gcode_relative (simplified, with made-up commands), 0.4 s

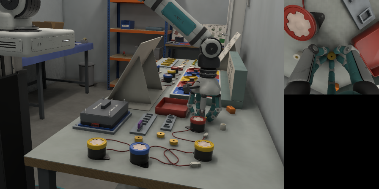R 741 93 817, 0 0 -100, 8 100 0, 31, tips 0 -24 146, 21 -7 146, 14 18 146, -14 19 146, -22 -7 146. Base. Camera 761 -900 1168, -24 93 -28, 97 26 4

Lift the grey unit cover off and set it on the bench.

G91 G1 X-4.6 Y-1.7 Z23.1 A0.0 B0.0 C0.0 S35.4
M100 (index) 1.1 0.2 0.8
M100 (middle) 0.1 0.7 0.9
